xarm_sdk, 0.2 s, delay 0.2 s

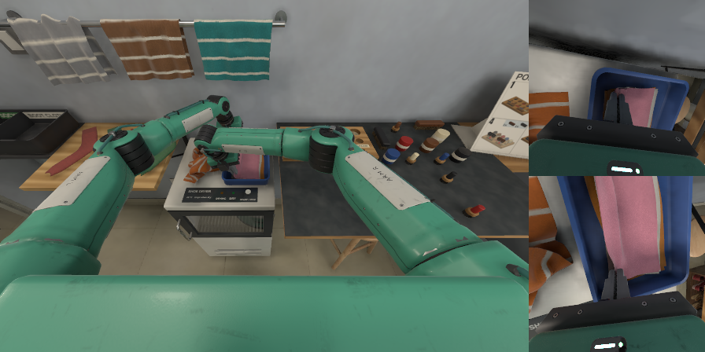R 603 130 815, 14 -26 -96, 1 -97 26, 3. L 805 133 814, 14 -25 -96, 1 -97 26, 2. Base. Head 0 52. Camera 132 2 1391, 61 0 -79, 0 -100 0
right.set_servo_cartesian([602.6, 130.0, 815.0, 164.8, -7.4, 2.4])
right.set_gripper_position(21)
left.set_servo_cartesian([805.4, 133.0, 814.0, 165.0, -7.6, 2.7])
left.set_gripper_position(18)
base.move(0.0, 0.0, 0.0)
head.move(0.1, 51.9)

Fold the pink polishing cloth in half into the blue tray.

right.set_servo_cartesian([602.6, 129.8, 815.0, 164.8, -7.4, 2.4])
right.set_gripper_position(121)
left.set_servo_cartesian([806.0, 133.1, 813.6, 164.9, -7.6, 2.7])
left.set_gripper_position(126)
